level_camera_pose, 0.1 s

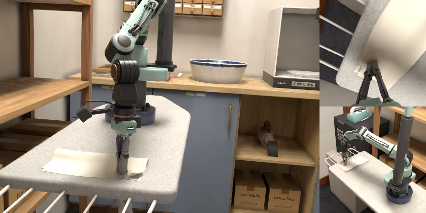R -65 282 760, 0 100 0, -61 0 79, 0. Camera 1179, 1 19 98, 100 -5 0
R484570440500600500439500579000

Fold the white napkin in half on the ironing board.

R484571440500600500439500580000
